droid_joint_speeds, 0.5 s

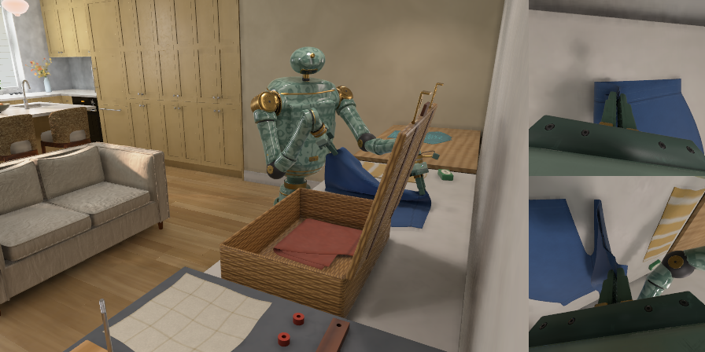R joints 29 5 -18 137 158 165 125, 357 -45 994, 11 63 -77, -66 63 41, 4. L joints 54 -6 -7 60 27 -98 53, 681 158 860, 41 -1 -91, 22 -97 12, 5. Torso joints 313. Base. Camera 1601 -1179 1405, -81 50 -30, 52 85 -1

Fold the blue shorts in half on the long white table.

[0.00, 0.00, -0.01, 0.01, -0.01, 0.00, 0.01, 0.98, -0.01, 0.00, 0.01, 0.02, 0.01, -0.01, 0.00, 1.00, 0.000, 0.087, -0.146, 0.003]
